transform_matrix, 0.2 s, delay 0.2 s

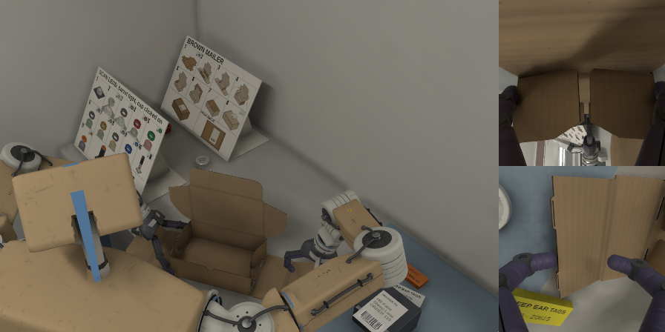R 430 -301 832, 0 31 -95, 0 95 31, 52, tips 0 -35 133, 0 34 133. L 420 44 822, -1 -72 -69, 100 -1 0, 126, tips 0 85 141, 0 -77 144. Base. Camera -470 -447 1983, 72 24 -65, 31 -95 0
right matrix: -1.000 0.002 -0.002 0.430 0.001 0.952 0.307 -0.301 0.003 0.307 -0.952 0.832; gripper: 0.052; thumb: 0.000 -0.035 0.133; index: 0.000 0.034 0.133
left matrix: 0.007 1.000 -0.012 0.420 0.694 -0.014 -0.720 0.044 -0.720 -0.004 -0.694 0.822; gripper: 0.126; thumb: 0.000 0.085 0.141; index: 0.000 -0.077 0.144
base: 0.000 0.000 0.000

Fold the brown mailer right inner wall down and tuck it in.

right matrix: -1.000 -0.003 -0.004 0.434 -0.005 0.941 0.339 -0.269 0.003 0.339 -0.941 0.829; index: 0.000 0.034 0.134
left matrix: 0.006 1.000 -0.015 0.420 0.694 -0.015 -0.720 0.044 -0.720 -0.006 -0.694 0.821; thumb: 0.000 0.067 0.148; index: 0.000 -0.051 0.152
